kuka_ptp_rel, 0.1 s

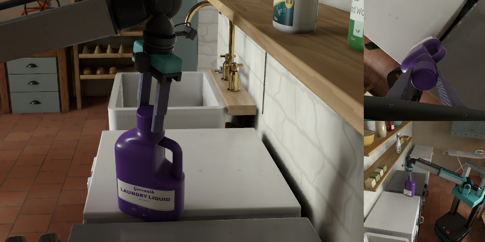R joints 51 104 295 8 -112 147, 555 -559 1108, 2 19 -98, -26 -95 -19, 56. Torso joints 651. Camera -202 -1314 1473, 71 62 -33, 66 -75 0

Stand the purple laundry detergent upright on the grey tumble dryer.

PTP_REL {A1 0.02, A2 0.37, A3 0.6, A4 0.37, A5 -0.31, A6 0.27}
GRIP(46.6)
